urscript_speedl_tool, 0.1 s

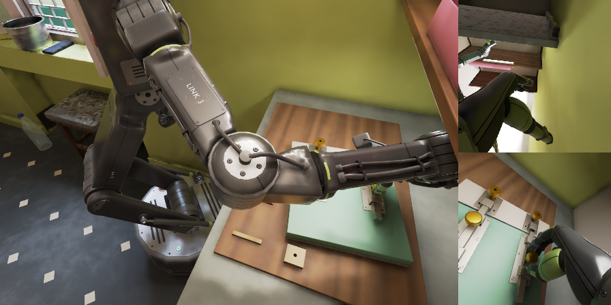R 333 464 338, -1 100 -2, 46 2 89, 18, tips 15 31 123, 24 64 125, 6 64 125, -10 40 63, -21 39 56. L -131 547 919, 46 -73 50, -76 -3 65, 96, tips 15 12 123, 21 -106 124, 4 -106 125, -13 -107 122, -28 -104 102. Base. Camera 1344, -2 72 70, 100 3 0

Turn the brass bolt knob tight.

speedl(in_tool([0.004, -0.004, -0.010, 0.01, 0.03, 1.44]), a=5) # right
rq_move(247) # right
set_thumb([-0.003, 0.021, -0.011]) # right
set_index([0.001, -0.012, -0.001]) # right
set_middle([0.000, -0.010, -0.001]) # right
set_ring([0.001, -0.001, -0.017]) # right
set_little([-0.004, 0.001, -0.016]) # right
speedl(in_tool([-0.004, 0.002, -0.002, 0.00, 0.00, 0.00]), a=5) # left
rq_move(0) # left
set_thumb([0.000, 0.000, 0.000]) # left
set_index([0.000, 0.000, 0.000]) # left
set_middle([0.000, 0.000, 0.000]) # left
set_ring([0.000, 0.000, 0.000]) # left
set_little([0.000, 0.000, 0.000]) # left
set_base([0.000, 0.000, 0.00])
